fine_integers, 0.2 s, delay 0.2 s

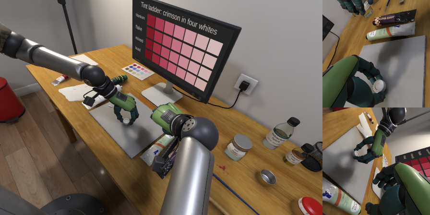R 530 6 126, 38 30 -87, -34 92 18, 42, tips 15 18 125, 21 76 125, 4 75 125, -12 76 122, -28 78 109. L 444 159 25, 4 -2 -100, -86 51 -4, 20, tips 15 -27 124, 24 -63 126, 6 -61 125, -10 -42 56, -22 -42 51. Camera 324 -261 520, 41 61 -68, 89 -44 13
52993,611,12568,-4097,26490,3478,4214,1505,1830,12469,2073,7553,12490,405,7535,12519,-1220,7600,12182,-2782,7804,10928,44416,15931,2498,-15470,27059,-554,2014,1454,-2689,12449,2395,-6286,12552,615,-6120,12516,-1034,-4213,5588,-2181,-4236,5050

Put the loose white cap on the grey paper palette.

52991,608,12560,-4097,26491,3479,4214,1491,1856,12468,2118,7609,12491,454,7530,12525,-1221,7678,12116,-2778,7822,10926,44415,15933,1898,-15479,27049,-559,531,1674,-4223,12073,2264,-5537,12343,590,-5368,12221,-1057,-4238,5567,-2140,-4234,5040
